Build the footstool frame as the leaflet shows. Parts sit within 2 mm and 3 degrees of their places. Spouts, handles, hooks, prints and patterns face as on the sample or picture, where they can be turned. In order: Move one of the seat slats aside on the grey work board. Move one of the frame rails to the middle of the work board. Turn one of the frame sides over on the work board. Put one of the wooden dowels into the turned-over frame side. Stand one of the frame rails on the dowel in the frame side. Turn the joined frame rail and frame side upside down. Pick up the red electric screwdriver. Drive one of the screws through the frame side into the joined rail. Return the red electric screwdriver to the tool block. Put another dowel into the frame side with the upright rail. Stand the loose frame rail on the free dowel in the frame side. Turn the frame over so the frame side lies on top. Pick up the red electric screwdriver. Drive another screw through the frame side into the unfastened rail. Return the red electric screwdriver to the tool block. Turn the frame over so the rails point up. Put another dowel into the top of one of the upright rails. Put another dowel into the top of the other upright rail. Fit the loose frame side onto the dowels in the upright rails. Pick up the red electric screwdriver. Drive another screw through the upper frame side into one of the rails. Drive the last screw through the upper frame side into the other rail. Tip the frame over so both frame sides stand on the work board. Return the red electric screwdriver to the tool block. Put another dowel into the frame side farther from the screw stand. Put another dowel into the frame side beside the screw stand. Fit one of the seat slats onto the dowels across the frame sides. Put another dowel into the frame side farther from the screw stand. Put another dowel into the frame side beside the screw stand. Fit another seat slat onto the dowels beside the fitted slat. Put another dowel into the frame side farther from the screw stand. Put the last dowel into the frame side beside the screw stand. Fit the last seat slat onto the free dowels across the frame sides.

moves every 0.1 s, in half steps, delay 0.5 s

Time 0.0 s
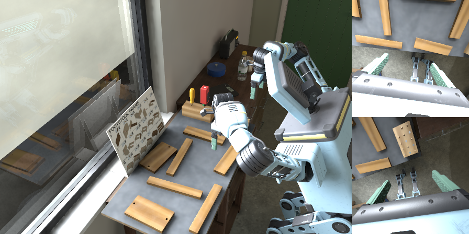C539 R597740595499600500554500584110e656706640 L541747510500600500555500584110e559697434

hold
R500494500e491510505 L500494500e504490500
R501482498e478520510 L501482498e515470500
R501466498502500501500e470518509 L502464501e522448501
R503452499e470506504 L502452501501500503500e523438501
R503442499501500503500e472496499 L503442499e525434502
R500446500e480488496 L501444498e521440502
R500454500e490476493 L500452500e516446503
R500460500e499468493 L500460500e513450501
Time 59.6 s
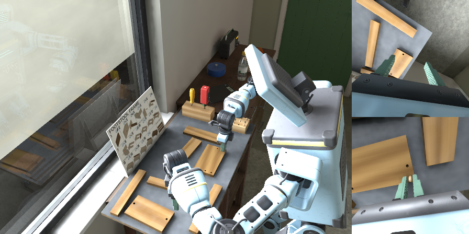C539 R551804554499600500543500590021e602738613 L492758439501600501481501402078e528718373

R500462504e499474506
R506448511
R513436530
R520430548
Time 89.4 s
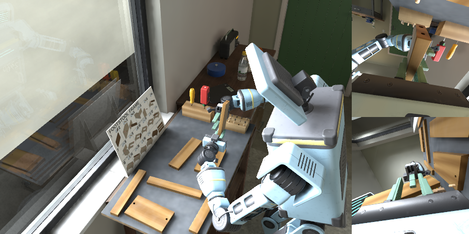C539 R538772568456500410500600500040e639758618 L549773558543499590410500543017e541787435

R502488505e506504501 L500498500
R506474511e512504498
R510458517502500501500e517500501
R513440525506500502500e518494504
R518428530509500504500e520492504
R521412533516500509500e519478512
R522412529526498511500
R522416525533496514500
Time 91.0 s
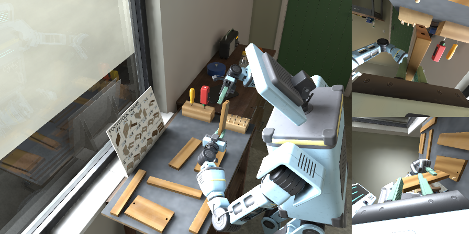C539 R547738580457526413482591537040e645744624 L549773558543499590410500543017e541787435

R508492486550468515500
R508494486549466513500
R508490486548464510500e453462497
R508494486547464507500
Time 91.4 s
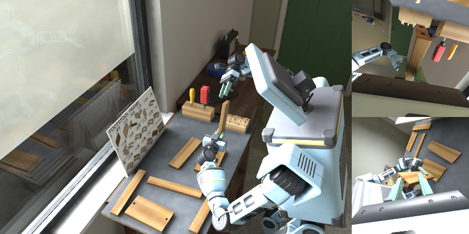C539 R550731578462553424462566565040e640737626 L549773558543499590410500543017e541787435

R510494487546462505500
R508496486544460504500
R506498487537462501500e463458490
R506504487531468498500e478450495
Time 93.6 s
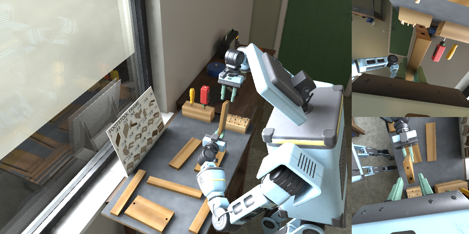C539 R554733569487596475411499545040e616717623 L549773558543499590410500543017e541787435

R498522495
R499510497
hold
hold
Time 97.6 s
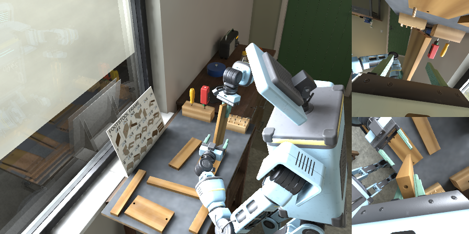C539 R551751562485598483439504579018e612723621 L543775546540499592408500540086e543788423

R499500493502534494500
R499502493503536493500e485486494
R501502494503536493500
R501500494501534494500
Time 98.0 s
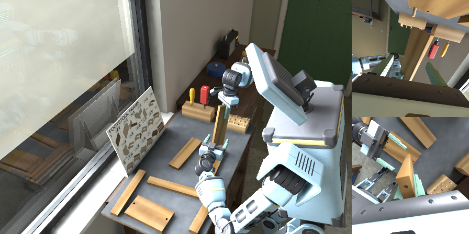C539 R551752560487599489462506592018e609722619 L543775546540499592408500540086e543788423

R500500491501534494500
R499500493502534494500e484486491
R499502493503534493500e488474493
R501502492502534494500
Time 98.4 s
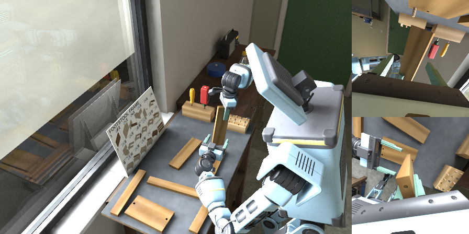C539 R550753559490599494488505599018e605720617 L543775546540499592408500540086e543788423

R501500492502532494500e490482493
R501500494502526494500
R499502497502518496500
R501510498501510498500
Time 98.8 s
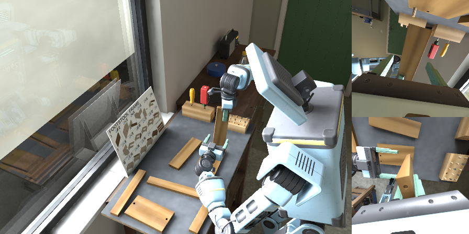C539 R550753557494600498514503599018e602718616 L543775546540499592408500540086e543788423

R500510500
R500504500
hold
hold
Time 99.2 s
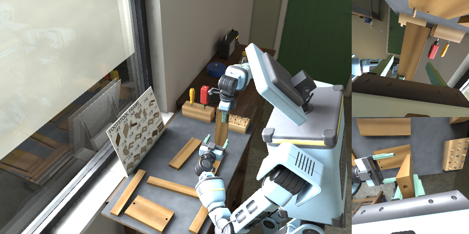C539 R550753556498600500537500593018e599714614 L543775546540499592408500540086e543788423

hold
hold
hold
hold
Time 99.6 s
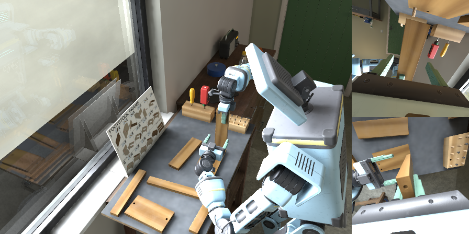C539 R550755556499600501541500591018e599715614 L543775546540499592408500540086e543788423

R500498500
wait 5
R498502499
R499504497
R499506497
R501504498
R500506500
R500506500
R500508500
R500508500
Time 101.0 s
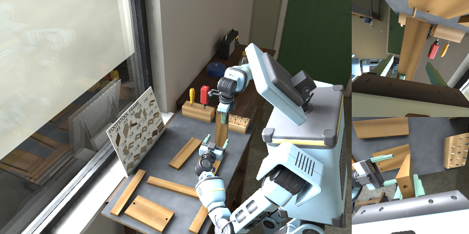C539 R550756555499600501541500591018e599715614 L543775546540499592408500540086e543788423

R500506500
hold
hold
hold
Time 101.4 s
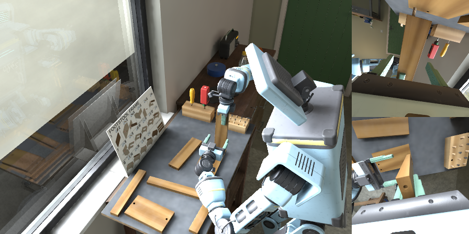C539 R550757555499600501541500591018e599716614 L543775546540499592408500540086e543788423

hold
hold
R500502500
hold
hold
R500502500
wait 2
R500504500
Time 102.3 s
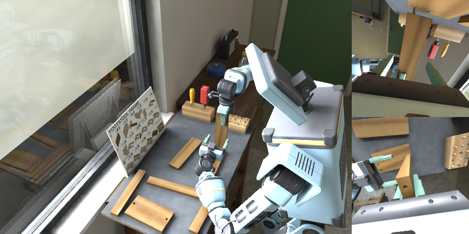C539 R550758555499600501541500591018e599717614 L543775546540499592408500540086e543788423

R500508500
R500510500
R500510500
R500514500500500500500
R501518498
R501520498
R501522498
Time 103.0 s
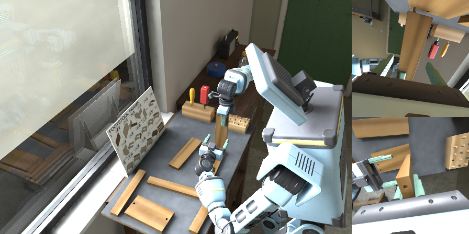C539 R550759555499600501541500591018e599717614 L543775546540499592408500540086e543788423

R501524498
R501524498
R500526500
hold
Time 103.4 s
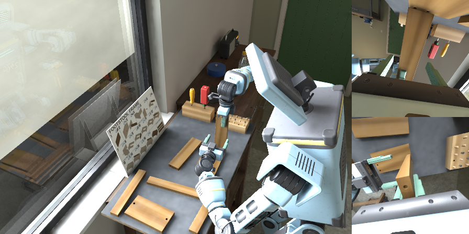C539 R550761555499600501541500591018e599718614 L543775546540499592408500540086e543788423

hold
R501526498 L502498512
R501524498 L507498523
R501518498 L514498537
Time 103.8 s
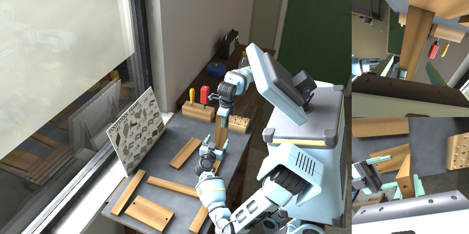C539 R550762555499600501541500591018e599719614 L543775546540499592408500540086e543788423

R501512498 L519498546
R501506498 L520498548
R501502498500500500522 L519498546498498499460
R501500498 L517500536498498499460
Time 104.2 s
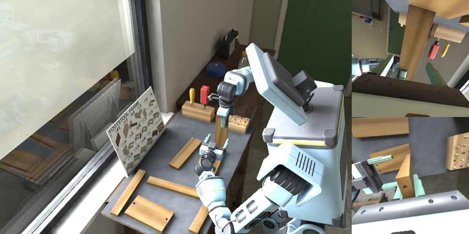C539 R550762555499600501541500591018e599719614 L544775547540499592408500540086e543788424

R500498500 L513500525500500500460
R500488500 L507500514500500500460
R499476502 L502500505500500500490
R500454500 L502500501500500500490
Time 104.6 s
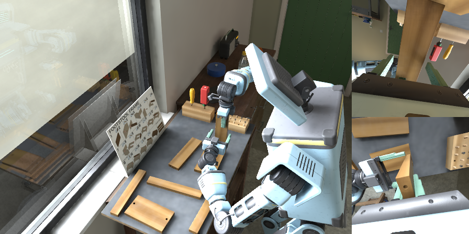C539 R550762555499600500541500591018e599719614 L548775557540499592408500540084e543789432

R500432500e499456497 L500500500500500500490
R499412502497500501500e506428496
R498406504495500502500e513430499
R495424511481500509500
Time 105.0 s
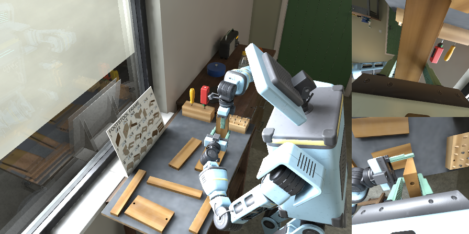C539 R550760555499600500541500591040e599719614 L550775562539500592408501539064e543788437

R492452518464500517500
R491486526452500520500
R490510528447500523500
R488524528443500525500 L502500501
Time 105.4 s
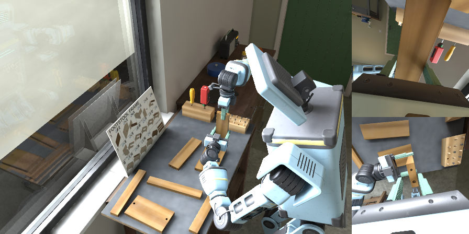C539 R550744556498600499541501591040e599709613 L550775562539500592408501539064e543789437

R489532526445500526500
R490538528446500524500
R490540528446500524500
R490542528446500524500
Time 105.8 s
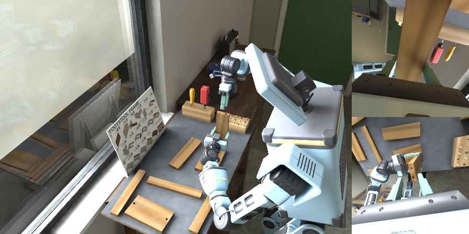C539 R548736560486595472539532587040e610709619 L550775562539500592408501539064e543789437

R490546528446500524500
R487548525446500524500
R487554520448500525500
R484564511450500524500
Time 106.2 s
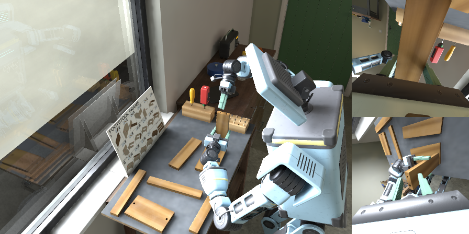C539 R546743566471572437529570565040e629725626 L550775562539500592408501539064e543789437

R480570500454500519500e488602458
R480570487467498516500e479606447
R483562479480500511500e481588448
R488546477489500504500e485554465
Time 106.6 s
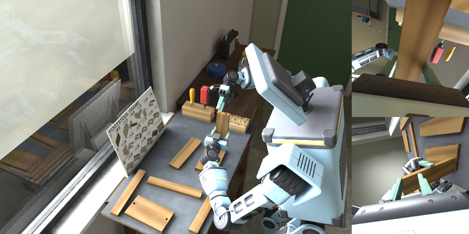C539 R543753572461534415514594531040e641739625 L550775562539500592408501539064e543789437

R492528483
R496514489
hold
hold
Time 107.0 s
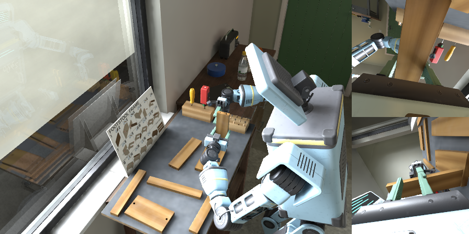C539 R539767571459502409500600503040e640760617 L550775562539500592408501539064e543788437

hold
L500492500
L500482500
L500464500
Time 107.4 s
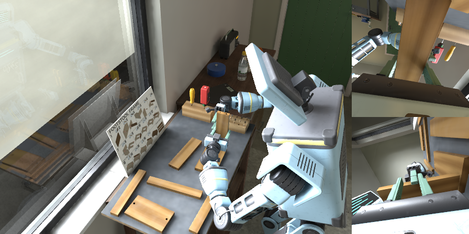C539 R538773568458499409499600500040e638767612 L550775562539500592408501539064e543788437

L500450500
L498428499
R500500500 L498416499499500502500e451460507
L500408500e450454511
L500414500499500502500e457458514
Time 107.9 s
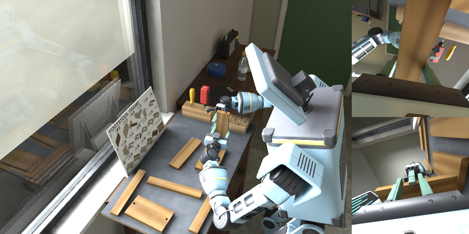C539 R538773568459500409499600500040e638767612 L550772562539499592408501539064e543788437

L500424500e468466514
L500440500e477472514
L500458500e484480511
L500476500e489488506
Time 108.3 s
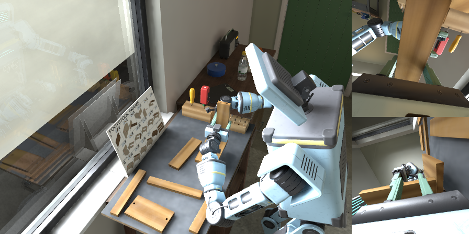C539 R538773568459500409499600500040e638767612 L550757562539500592408501539064e535782438

L500490500
hold
hold
hold
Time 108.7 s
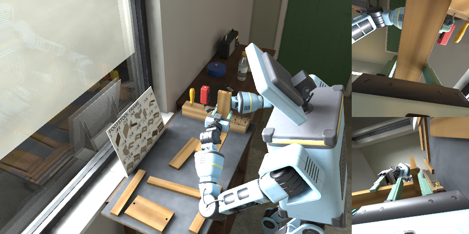C539 R538772568459500409499600500040e638767612 L550742562540499592408501540064e528775441

R498502495
R495502487 L500498500497498501500
R490502474
R485500465500502500500
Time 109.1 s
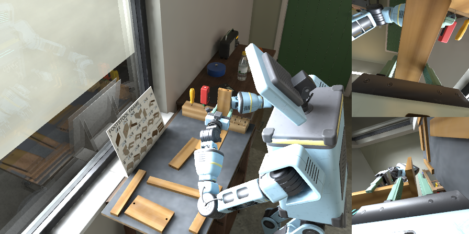C539 R538773568459500409499600500040e638767612 L550740562540499592408501540064e526773442

R485500465 L500500500
R487500470
hold
hold
R500500500
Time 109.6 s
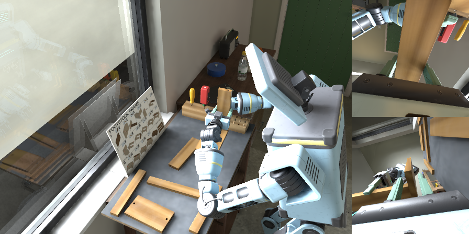C539 R537773566459500409499600500040e637768611 L550740562539500592408501539064e526773442

R501500498500500500460
hold
hold
hold
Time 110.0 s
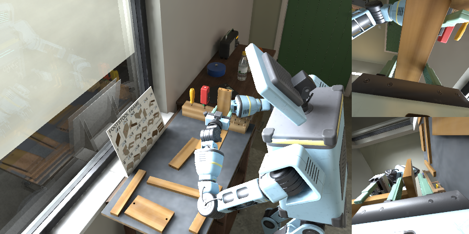C539 R534773560458500409499600500040e634770610 L550740562539500592408501539064e526773442

hold
hold
hold
hold
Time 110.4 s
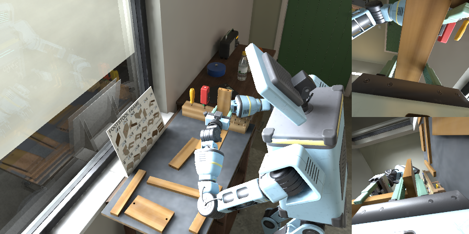C539 R534773559458500409499600500019e634770610 L550740562539500592408501539064e526773442

R497494503502500505500 L503494497502500505500
R494488504505500513500 L506492496505500513500
R487482505511500524500 L512494492509502524500
R482480507515500535500 L518500488515502535500
R477476507520500544500 L522508485519502546500
R476472509523502552500e476500494 L522514484521502551500
R477468507524502554500e478500495 L522520484522502555500
